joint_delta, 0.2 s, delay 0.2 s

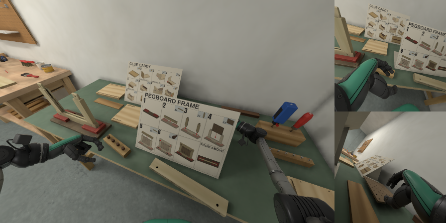R joints 23 22 6 57 114 -58 -97, 605 -279 65, 59 54 -60, 48 36 80, 28, tips 15 25 124, 24 68 126, 6 69 125, -10 40 66, -21 39 60. L joints -17 21 34 123 79 -86 10, 336 275 140, -10 -74 -66, -99 5 9, 36, tips 15 -21 124, 24 -72 125, 6 -72 125, -10 -40 66, -21 -39 59. Torso joints 342. Base. Head 0 39. Camera 103 0 558, 75 0 -66, 0 -100 0

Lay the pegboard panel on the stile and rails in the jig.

R530487506432505471430500t500500500i500500500m500500500r500500500l500500500 L500500500500500500500499t500500500m500501500r500500500l500500500 B500500500 E500500
